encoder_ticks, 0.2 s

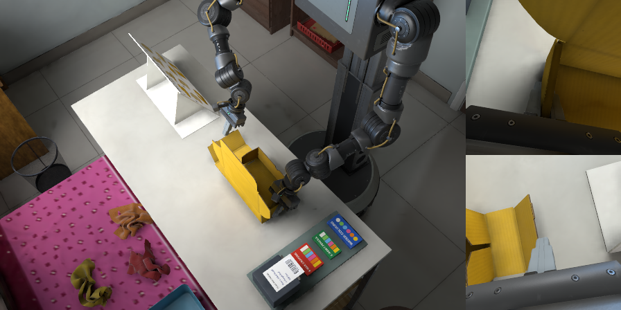R joints 52 20 -101 84 -39 -53 134, 493 -127 69, 43 0 -90, 1 -100 0, 0. L joints 7 10 -16 74 -4 -51 22, 534 253 21, 48 1 -88, 1 -100 -1, 9. Torso joints 936. Base. Camera 962 821 1522, -25 -48 -84, -83 55 -7
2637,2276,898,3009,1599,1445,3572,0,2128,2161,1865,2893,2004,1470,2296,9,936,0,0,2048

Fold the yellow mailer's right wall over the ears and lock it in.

2638,2238,935,2999,1540,1433,3601,0,2127,2162,1858,2872,2014,1507,2293,0,935,0,0,2048
